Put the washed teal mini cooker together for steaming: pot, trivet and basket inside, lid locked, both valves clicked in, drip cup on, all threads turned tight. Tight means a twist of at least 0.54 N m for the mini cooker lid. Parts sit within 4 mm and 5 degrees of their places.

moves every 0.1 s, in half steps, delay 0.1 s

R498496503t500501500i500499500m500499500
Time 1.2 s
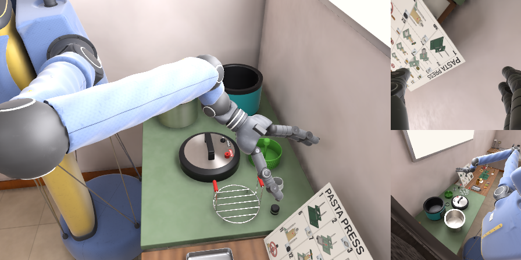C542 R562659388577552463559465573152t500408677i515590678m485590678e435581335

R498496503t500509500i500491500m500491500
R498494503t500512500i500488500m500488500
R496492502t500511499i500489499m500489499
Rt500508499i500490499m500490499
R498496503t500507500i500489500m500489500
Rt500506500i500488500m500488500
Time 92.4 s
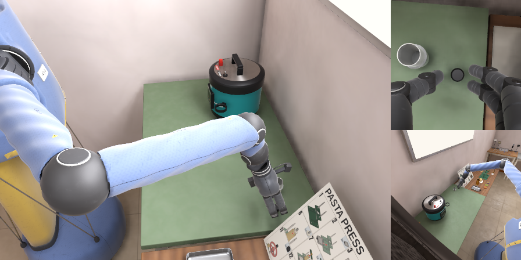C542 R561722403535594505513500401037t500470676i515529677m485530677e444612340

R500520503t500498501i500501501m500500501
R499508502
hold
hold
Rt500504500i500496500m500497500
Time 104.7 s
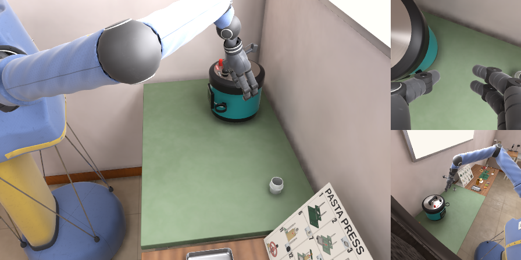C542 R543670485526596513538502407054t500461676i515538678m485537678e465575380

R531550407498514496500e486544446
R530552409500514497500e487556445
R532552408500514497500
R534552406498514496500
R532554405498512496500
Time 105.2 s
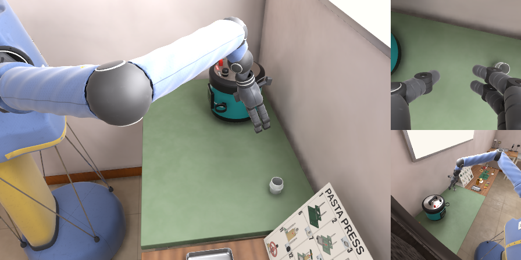C542 R553685458530595508525501403054t500461676i515538678m485537678e461588365

R531554407501510496500
R531556407501510496500e481540460
R531556410500510497500e484536467
R528548425500508497500e490534476
R521544439e490532479
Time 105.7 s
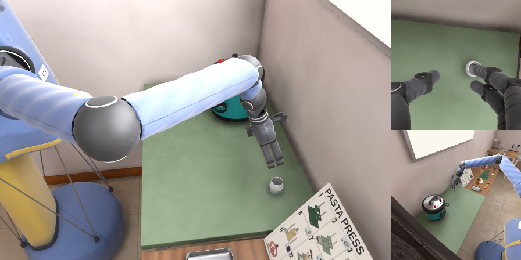C542 R562701432532595505515501401054t500461676i515538678m485537678e456598355

R512532462500502497500e495524487
R507522480e501516496
R501510496
R497502500
hold
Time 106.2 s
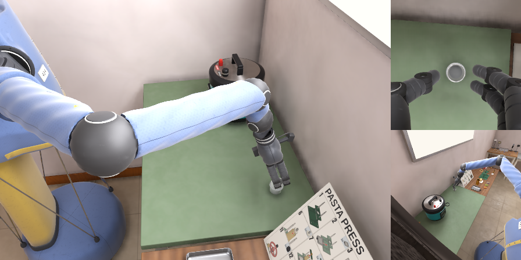C542 R565709425533594505514500401054t500461676i515538678m485537678e455601353

hold
R500508503
R502524504500502500500i500499500
R503534502t500505499i500495499m500496499
R503536502t500502500i500498500m500498500e509528504
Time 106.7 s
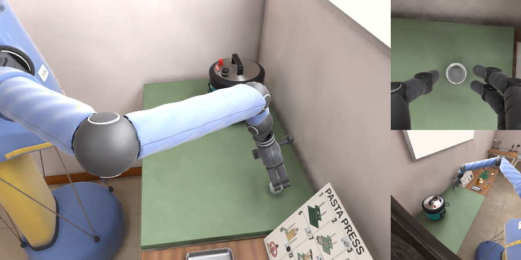C542 R566714425533594505513500401052t500462676i515537678m485537678e457603354

R502528501t500507499i500494499m500494499e506532499
R500520503t500499500i500501500m500500501e504530498
R499508502i500501500
Rt500497501
Rm500501500
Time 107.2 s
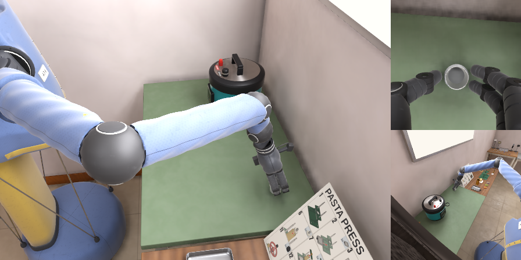C542 R566719425533594505513500401050t500463677i515535678m485535678e458608354

hold
Rt500504500i500496500m500495500
Rt500505500i500495500
Rt500505500m500494500
Rt500505500i500495500m500494500
Rt500505500i500495500m500494500
Rt500505500m500494500
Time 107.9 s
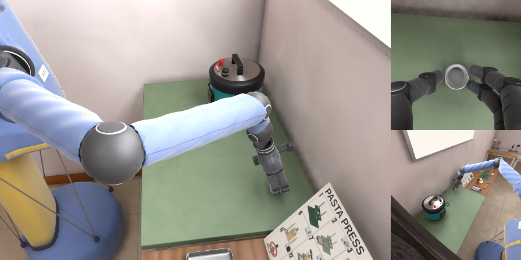C542 R566719425533594505513500401037t500469677i515529678m485528678e457608354

Rt500505500i500495500m500494500
Rt500499500i500495500m500499499
Rt500502499i500499500m500497499
Rt500507498i500498499m500494498
Rt500512496i500495498m500492498
Rt500514496i500492497m500490497
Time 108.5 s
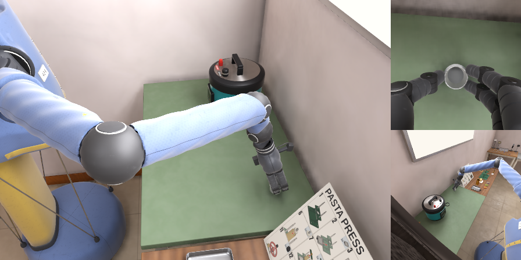C542 R566719425533594505513500401031t500472677i515526678m485525678e457608354

Rm500489497
hold
hold
R499482502
R498464503
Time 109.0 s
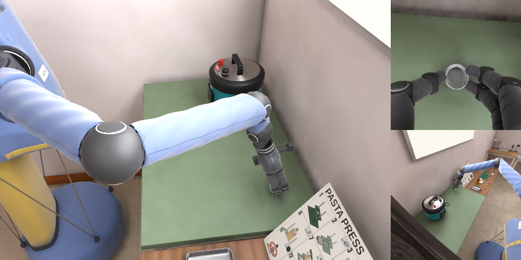C542 R566718425533594505513500401030t500473676i515526678m485526679e457607354

R493442510498498499500
R486428520498494499500
R474422538500490500500
R463426557500486500500
R457434572500484500500e502470511
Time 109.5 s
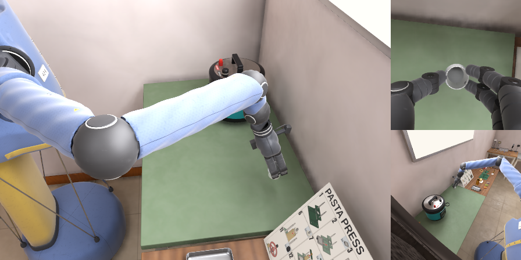C542 R561700433534594507520500402030t500473676i515526678m485526679e455602353

R451444581499482502500e507470517
R449450584499478502500e511476520
R448458585500476503500e511480520
R447464587502476501500e511482520
R445466589502474501500
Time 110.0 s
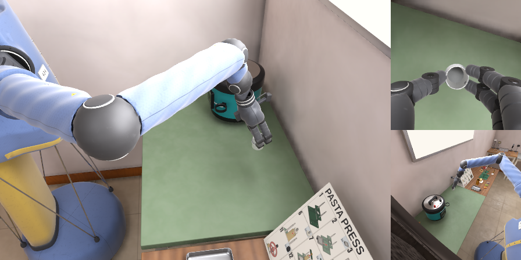C542 R548688456532594513540500408030t500473676i515526678m485526679e458594358

R445468589500474503500
R447470590500474503500
R446472591500474500500e517480531
R445474589500476500500e518478534
R446476591502478501500e522482542
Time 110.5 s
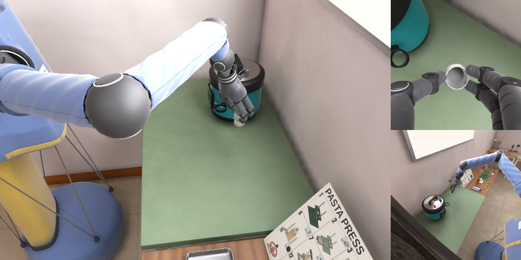C542 R534681481527594520560499420030t500473676i515526678m485526679e463587368

R448484593502480501500e523486543
R451492595502480501500e528490551
R456502591502482501500e530494555
R467518582500488500500
R480528564500492500500
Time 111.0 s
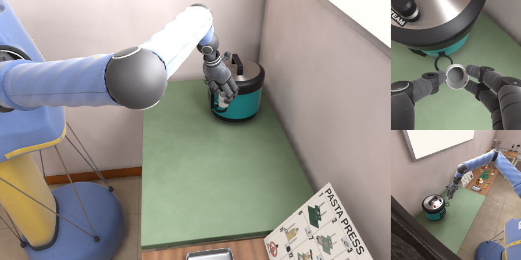C542 R522681506523594524573500431030t500473676i515526678m485526679e471583383

R491530540502494501500
R501524520
R500512507
hold
hold
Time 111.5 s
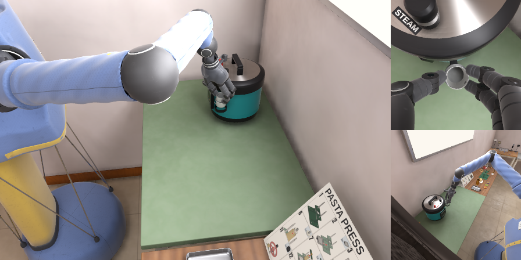C542 R522687511522594525574501433030t500473676i515526678m485526679e474586387

hold
R499506504496500499500
R500512507491498499500
R497516508492498497500
R497514505496500499500
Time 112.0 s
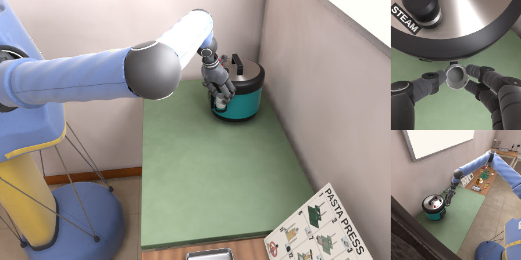C542 R522690512523595521575497434030t500473676i515526678m485526679e476585392

R497514500
R497514500
R497516500
R496514502
R496514502
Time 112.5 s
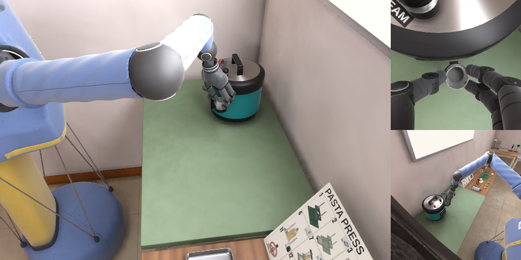C542 R522695512522595521575497434030t500473676i515526678m485526679e477588393

R497512500e502506501
hold
R497498500
Rt500510497i500491498m500488496
hold
Rt500508498i500493498m500491497
Rt500503499i500498499m500497499
Rt500499500i500501500m500501500
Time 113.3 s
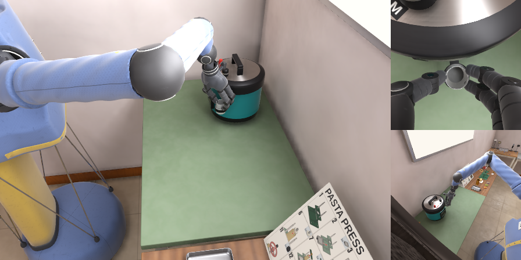C542 R522697512522595521575497434032t500472676i515526678m485526679e477588393

Rt500498500i500502500m500503500
Rt500497500i500503500m500504500
Rt500496500i500504500m500505500
Rt500492500i500508500m500508500
Rt500494500i500506500
hold
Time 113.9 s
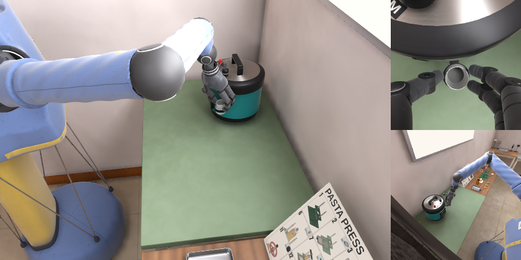C542 R522697512522595521575497434047t500464677i515534678m485534679e477588393

Rm500501499
Ri500501500
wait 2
R495486497
R491470491
R485456487
R477448481
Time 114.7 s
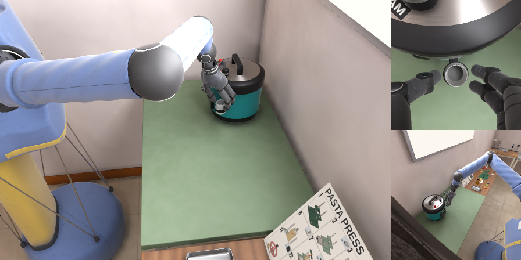C542 R521693511522595521575497434049t500464677i515535678m485535678e475586390

R463440479
R450436477
R449438479e473470472
R454448482
R466460489
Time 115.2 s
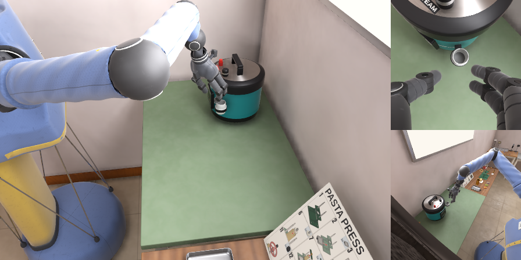C542 R510677505523595521575497434049t500464677i515535678m485535678e468578382

R477472494
R488486496
hold
hold
hold
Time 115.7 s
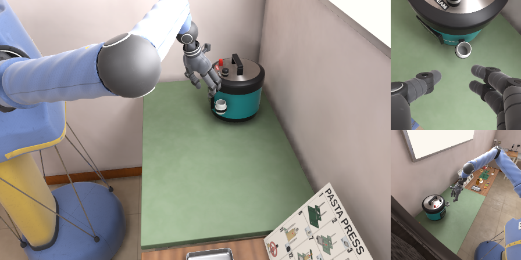C542 R506673503522595521575497434049t500463677i515535678m485535678e467577380

hold
hold
hold
hold
hold
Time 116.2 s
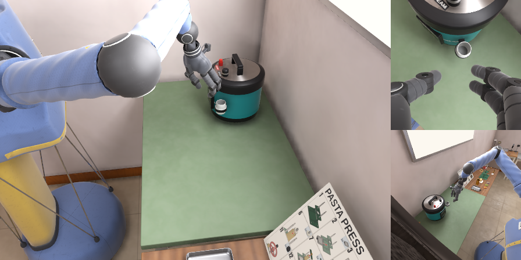C542 R506673503522595521575497434049t500463677i515535678m485535678e467577380

hold
hold
hold
hold
hold
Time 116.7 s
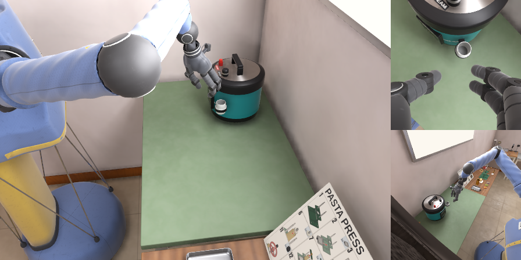C542 R506673503522595521575497434049t500463677i515535678m485535678e467577380

done
